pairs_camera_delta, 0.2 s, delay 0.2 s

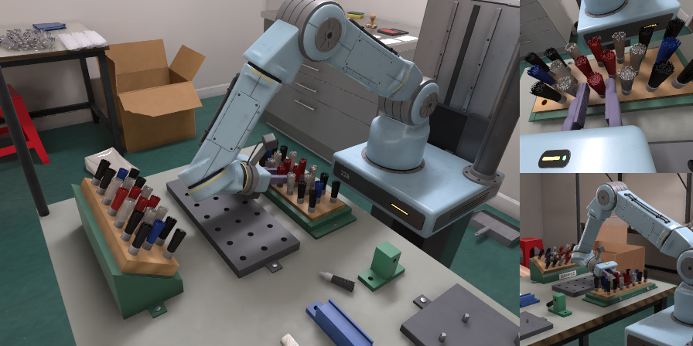R 47 11 827, 77 2 64, 57 44 -70, 25. Base. Camera 1307, 3 -85 -53

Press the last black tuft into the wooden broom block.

position x=+3 y=-31 z=-24 rotation rx=+0.1 ry=+0.4 rz=+0.2 | base forward=+0 left=+0 turn_left=+0.0
